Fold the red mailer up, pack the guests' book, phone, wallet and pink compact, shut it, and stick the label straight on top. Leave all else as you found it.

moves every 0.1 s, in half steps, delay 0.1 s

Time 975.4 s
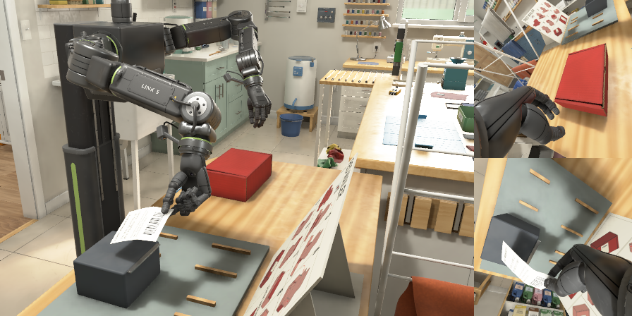C520 R471588424454536419541590517000t513533604i514542605m505537556r492535551l482534546e421533489 L515592593495599510455489589020t513477605i520445605m505444606r492466555l482467550e502521681

R571458518483458482500
R580454523482452481500
R585460531483450480500i501495498m500500501
R586466542483450480500i501494498e493486500
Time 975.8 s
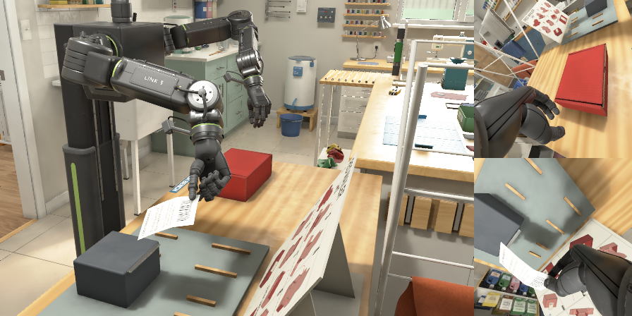C520 R485581426480530407545587519000t513533604i514542605m505537556r492535551l482534546e418531488 L515592593495599510455489589020t513477605i520445605m505444606r492466555l482467550e502521681

R587470550484448478500t500506498i501494498m500500499
R587472557486446479500t500507498i501493498r500501499l500500499
R583476567488446479500t501508498i502492497m500500498r500501498l500500498
R578478573491446478500m500500498
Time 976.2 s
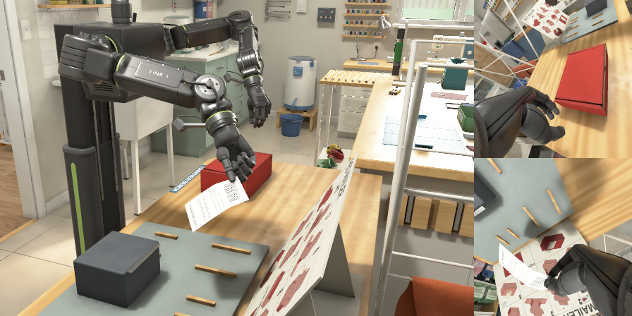C520 R505575436519521404549583527000t512533604i515542605m505537555r492535550l482534545e416529488 L515592593495599510455489589020t513477605i520445605m505444606r492466555l482467550e502521681

R573480582491446478500t501509497i501492497r500501498l500501498
R570480587493446480500m500501498
R562482594494444481500
R556484599496444479500e494504498
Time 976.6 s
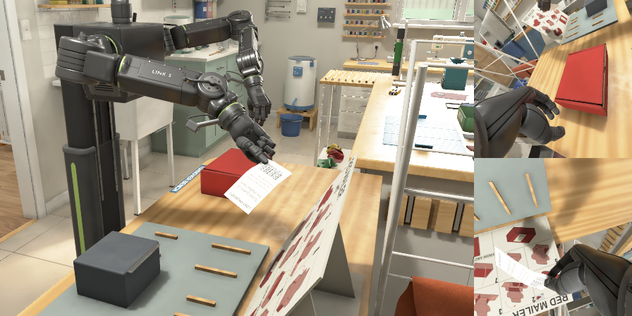C520 R519571452551512415548578540000t512534604i514542605m505538553r492536548l481535543e415530487 L515592593495599510455489589020t513477605i520445605m505444606r492466555l482467550e502521681

R550486604497444480500e496500499
R543488607497444480500
R535488611498444483500
R525490614498442483500
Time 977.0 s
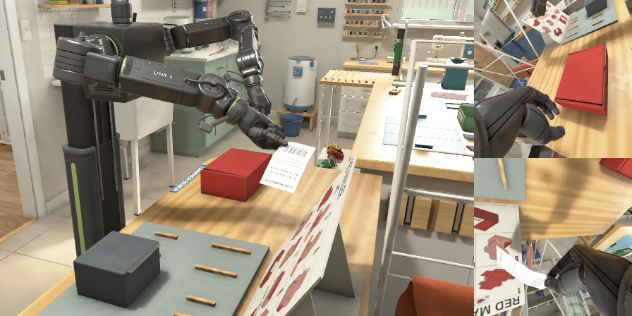C520 R528569471578503437541574554000t512534604i514542605m505538553r492536548l481535543e414531487 L515592593495599510455489589020t513477605i520445605m505444606r492466555l482467550e502521681

R517492615498442483500
R510496614499442484500
R501500616498442486500
R492502614500444487500
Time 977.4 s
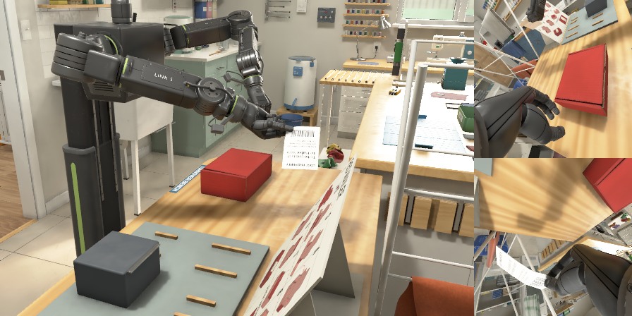C520 R532567493595494469526571565000t512534604i514542605m505538553r492536548l481535543e415526488 L515592593495599510455489589020t513477605i520445605m505444606r492466555l482467550e502521681

R482506611498444489500e524454515
R473510607497442490500e517474510
R465514604496440495500e514494505
R459518599495440496500e509506502
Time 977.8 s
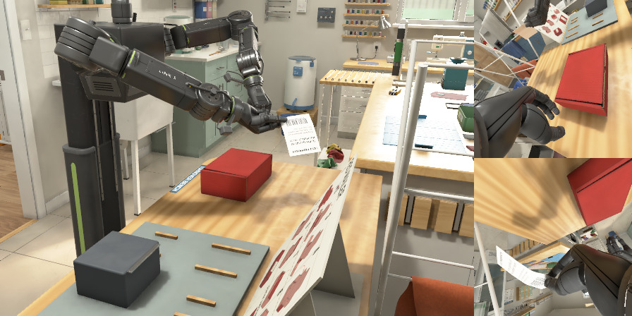C520 R529568511599487498510571570000t512534604i514542605m505538553r492536548l481535543e417521489 L515592593495599510455489589020t513477605i520445605m505444606r492466555l482467550e502521681

R449524592497440498500e506514499
R441530586494442498500e502522497 L498500499
R434536578494442501500e501528496 L500502483
R429540569492442504500e501530496 L503504465
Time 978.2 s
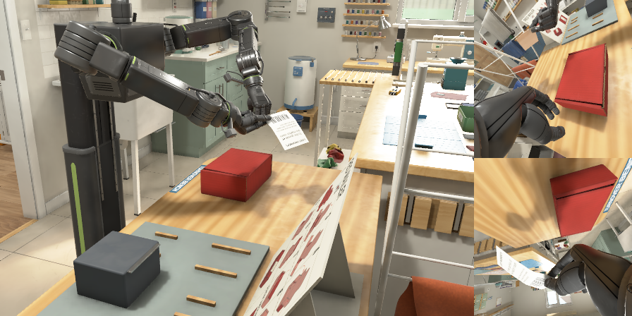C520 R518573530591487538483573566000t512534604i514542605m505538553r492536548l481535543e416525488 L515592592495599510455489589020t513477605i520445605m505444606r492466555l482467550e502521680

R423544560491442506500e501534496 L506508445
R421548553488442506500e502534497 L507510433
R418552543488444509500e498538496 L508510429
R417552535487446510500e500536497 L509510432
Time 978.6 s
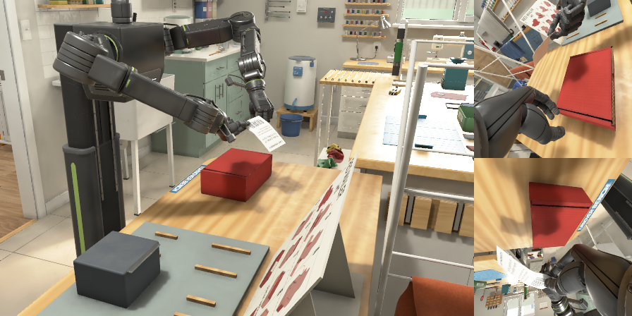C520 R505581540575492565462576553000t512534604i514542605m505538553r492536548l481535543e416529488 L517594582495599510455489589020t513477605i520445605m505444606r492466555l482467550e504522672

R425548527487454510500e503522500 L509508442
R439538522488462509500e509516502 L505506454
R464524515492476507500 L502502474
Rt503508497r500500499 L500500490
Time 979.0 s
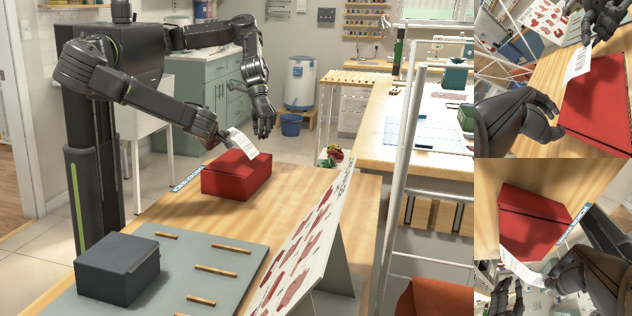C520 R492589545556501583446576535000t512534604i514542605m505538553r492536548l481535543e415534487 L518596572495599510455489589020t513477605i520445605m505444606r492466555l482467550e505524660

R495502504t502507498i501493497
Rt502504499i501496499m500500501r500500501l501500501 L498498503498500499500
Rm500499502r500499502l501499502 L498498503
Rm500499503r500499502
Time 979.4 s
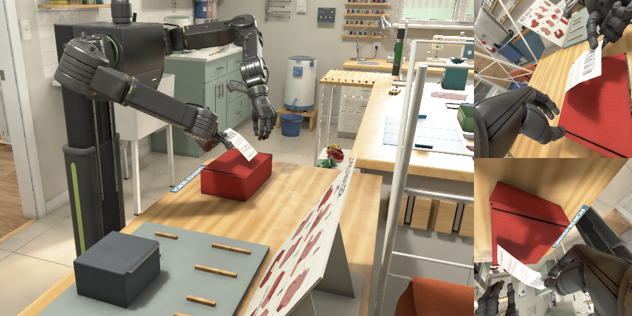C520 R491590546553502585444576533000t513533604i514542605m505538553r492536548l482535543e416534487 L518596571495599509455489589020t513477605i520445605m505444606r492466555l482467550e505524659

Rr500499502l500499502
hold
hold
R499500504
hold
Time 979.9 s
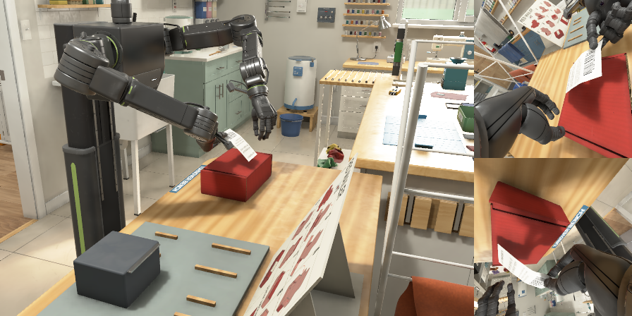C520 R491590546553502585444576533000t513533604i515542605m505537556r492535550l482534546e416534487 L518596571495599509455490589020t513477605i520445605m505444606r492466555l482467550e505524659

hold
hold
R499516502
R499534502
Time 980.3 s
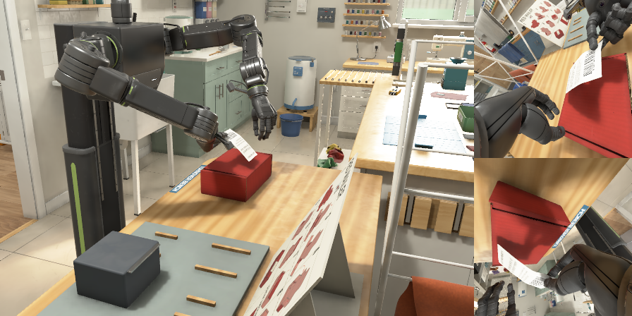C520 R491590546553502585444576533000t513533604i515542605m505537556r492535550l482534546e416534487 L518596571495599509455490589020t513477605i520445605m505444606r492466555l482467550e505524659

R499544502
R499544502
R496538502
R496530502
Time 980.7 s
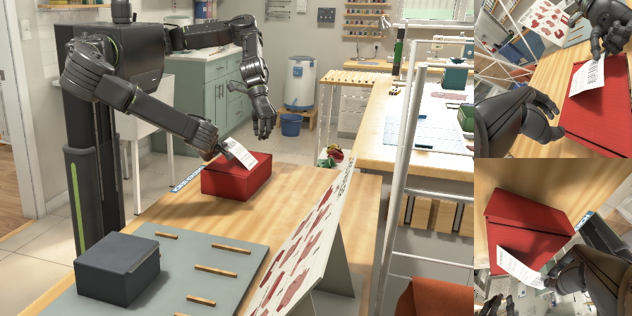C520 R491598546553502585444576533000t513533604i515542605m505537556r492535550l482534546e418538488 L518596571495599509455490589020t513477605i520445605m505444606r492466555l482467550e505524659

R498518503
hold
hold
hold
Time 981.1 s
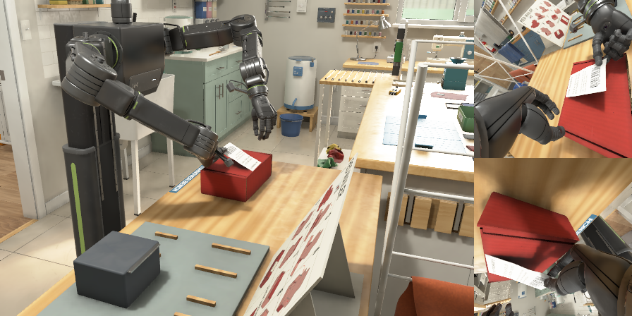C520 R491602546553502585444576533000t513533604i515542605m505537556r492535550l482534546e419540488 L518596571495599509455490589020t513477605i520445605m505444606r492466555l482467550e505524659

R496498499498504499500 L488508476
R494498498498506499500 L475518449
L465524429
R497500498 L464526428
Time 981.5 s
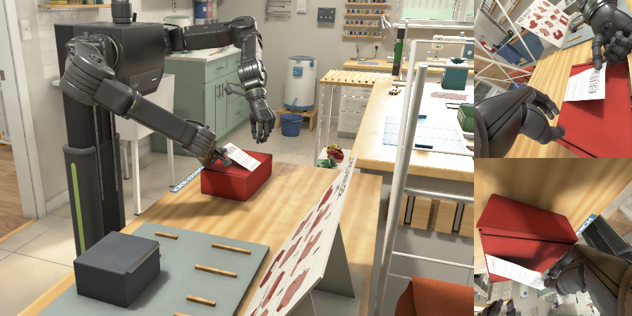C520 R491602545555502583445576534000t513533604i515542605m505537556r492535550l482534546e417540488 L515598564495599510455489589020t513477605i520445605m505444606r492466555l482467550e505526651

L466530432e489524427
R499498502 L470534440e487526433
L477534453e487524443
L482532467
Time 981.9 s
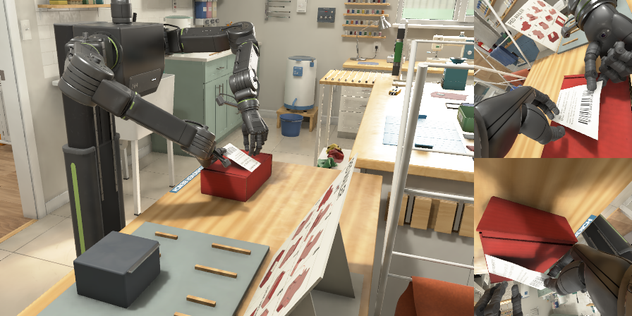C520 R491602545555502583445576534000t513533604i515542605m505537556r492535550l482534546e417540488 L510604552495599510455489589020t513477605i520445605m505444606r492466555l482467550e503531639

L490528483
L495522494
L497516500
Lt503498500i501497501
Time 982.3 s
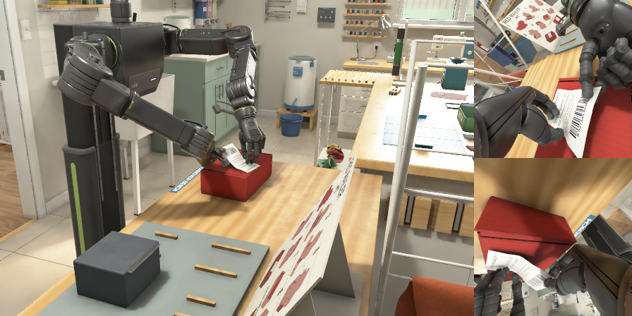C520 R490601545555502583445576534000t513533604i515542605m505537556r492535550l482534546e417540488 L508608549495599509455489589021t511479605i519447605m505444606r492466555l482467550e502533636

Rm500500501 L500506503
Lt502497499i501496501
Lt502497499
Lt502497499i500495501
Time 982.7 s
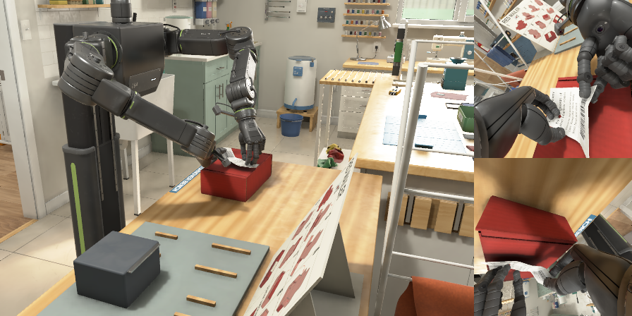C520 R490602545555502583445576534000t514533604i515543605m505537557r492535550l482534546e417540488 L509608549495599509455490589020t512479605i520447605m505445606r492466555l482467550e502534636

Lt503496500
hold
Li501495502
Li501494502
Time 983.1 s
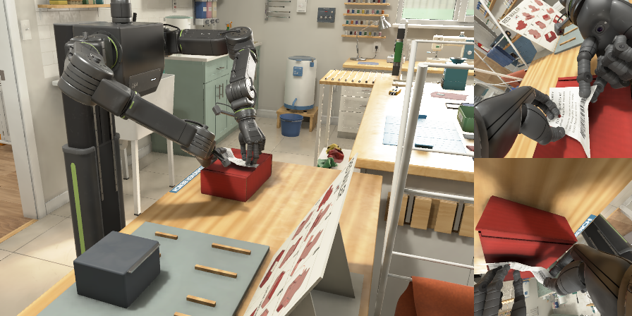C520 R490601545555502583445576534000t514533604i515543605m505537557r492535550l482534546e417540488 L509608549495599509455490589020t512478605i520446605m505444606r492466555l482467550e502534636

Lt502496499
hold
hold
Rt500502499i500498499 Li501493502
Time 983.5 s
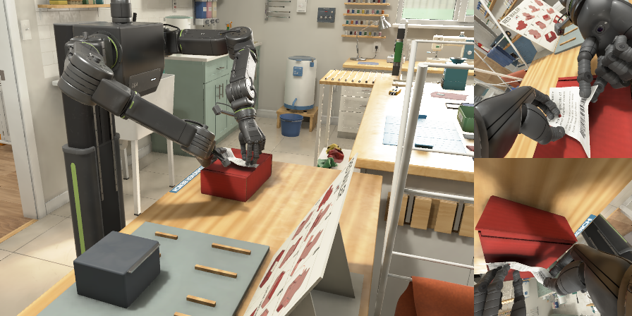C520 R490601545555502583445576534000t514533604i515542605m505537557r492535550l482534546e417540488 L509608549495599509455490589020t512477605i520446605m505444606r492466555l482467550e502534636

Rt501500500i500501500 Lt503496499i501493501
Rt500499500
Rt500498500i500502500
Rt500497500i500502500 Li500493501
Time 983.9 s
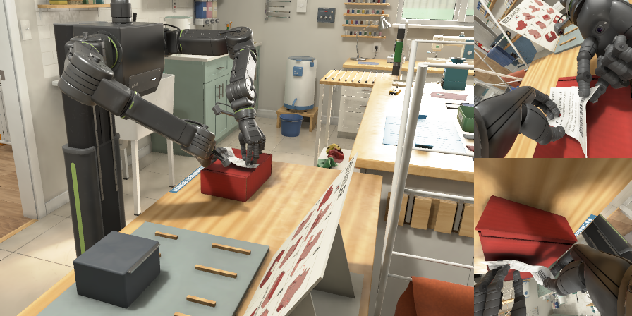C520 R491601545555502583445576534000t514532605i515544605m505537557r492535550l482534546e417540488 L509608549495599509455490589020t513477604i520445605m505444606r492466555l482467550e502534636

Rt500497500i500503500
Rt499492500i498511500m500500502r500500502l500500501
Rt499495500i498513500m500500504r500499503l500500502 Li501493502
Ri497511500m500500502r500498503l500500502
